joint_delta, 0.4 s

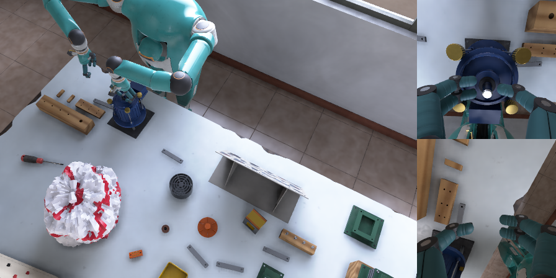R joints 77 89 -70 137 -91 78 43, 318 -273 149, -1 0 -100, -91 -41 1, 40, tips 0 -29 129, 12 28 131, -12 28 130. L joints 106 39 -80 106 -83 83 -1, 393 0 197, 1 0 -100, 0 -100 0, 31, tips 0 25 130, 12 -23 131, -12 -23 131. Torso joints 469. Base. Camera 1022 740 1529, -42 -19 -89, -48 88 4

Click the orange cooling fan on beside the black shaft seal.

R541521536502570538488499t500500500i500500500m500500501 L531518530497543533491505t500504500i500495500m500495500 B500500500
